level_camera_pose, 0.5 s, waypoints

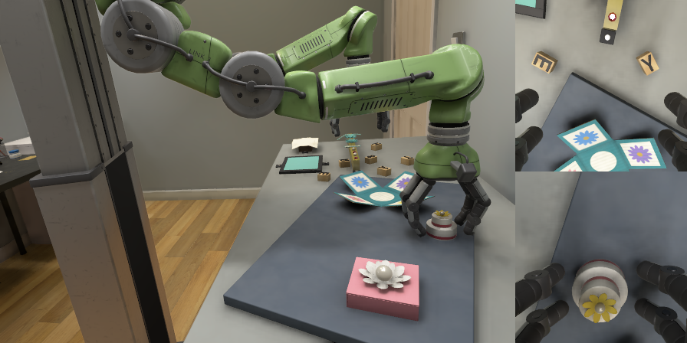R 293 305 538, -1 100 0, -99 -1 12, 60, tips 18 -38 147, 18 38 147, -18 38 147, -18 -38 147. L 251 197 892, 0 100 0, 100 0 -4, 106, tips 18 61 146, 18 -61 147, -18 -61 147, -18 61 147. Base. Camera 1166, -3 31 95, 99 11 0
R573576385499600500401499512060t500500500i500500500m500500500r500500500 L563549473500600500600500496106t500500500i500500500m500500500r500500500 B500500500

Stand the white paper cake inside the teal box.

R573576385499600500401499512026t500519500i500482500m500482500r500518500 Lt500500499
